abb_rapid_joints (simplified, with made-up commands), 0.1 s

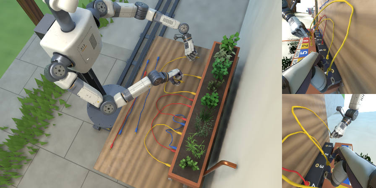R joints 42 2 -55 76 27 -42 -52, 644 127 130, 74 1 -67, -1 100 0, 3, tips 18 33 107, 18 57 108, 7 45 63, -10 42 56, -22 42 51. L joints 36 46 -40 60 114 -45 -135, 671 371 69, 74 1 -67, -1 100 0, 3, tips 19 -33 107, 18 -58 108, 6 -46 62, -10 -43 56, -22 -42 51. Torso joints 780. Base. Camera 799 -554 1422, -26 35 -90, 91 40 -10
T_ROB_R: MoveAbsJ [41.8,2.4,-54.6,75.8,26.7,-42.2,-52.1], v10, fine, tool0;
T_ROB_R: g_MoveTo 3.0;
T_ROB_R: Set_thumb [17.6,33.2,106.6];
T_ROB_R: Set_index [18.5,57.3,108.2];
T_ROB_R: Set_middle [6.7,45.2,62.8];
T_ROB_R: Set_ring [-10.4,42.5,55.9];
T_ROB_R: Set_little [-22.0,41.9,51.1];
T_ROB_L: MoveAbsJ [35.8,46.4,-39.7,59.7,113.9,-44.7,-135.5], v10, fine, tool0;
T_ROB_L: g_MoveTo 3.4;
T_ROB_L: Set_thumb [19.4,-33.2,106.7];
T_ROB_L: Set_index [18.4,-57.5,107.8];
T_ROB_L: Set_middle [6.3,-45.6,62.2];
T_ROB_L: Set_ring [-9.9,-43.2,55.5];
T_ROB_L: Set_little [-21.8,-41.9,50.5];
Set_torso [779.8];
Set_base [0.0,0.0,0.0];

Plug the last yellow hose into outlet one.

T_ROB_R: MoveAbsJ [41.7,3.6,-54.4,76.6,27.6,-42.2,-52.6], v50, fine, tool0;
T_ROB_R: g_MoveTo 0.0;
T_ROB_R: Set_thumb [18.5,43.5,100.5];
T_ROB_R: Set_index [20.3,45.7,101.6];
T_ROB_R: Set_middle [6.7,44.4,62.6];
T_ROB_R: Set_ring [-10.7,42.7,55.6];
T_ROB_R: Set_little [-21.3,41.0,51.8];
T_ROB_L: MoveAbsJ [36.2,45.8,-40.1,59.9,113.3,-44.5,-134.9], v30, fine, tool0;
T_ROB_L: g_MoveTo 0.0;
T_ROB_L: Set_thumb [18.7,-38.1,103.8];
T_ROB_L: Set_index [19.4,-51.9,105.3];
T_ROB_L: Set_middle [6.3,-45.1,62.5];
T_ROB_L: Set_ring [-10.4,-42.9,56.0];
T_ROB_L: Set_little [-21.3,-41.5,50.5];
Set_base [0.0,4.7,0.2];
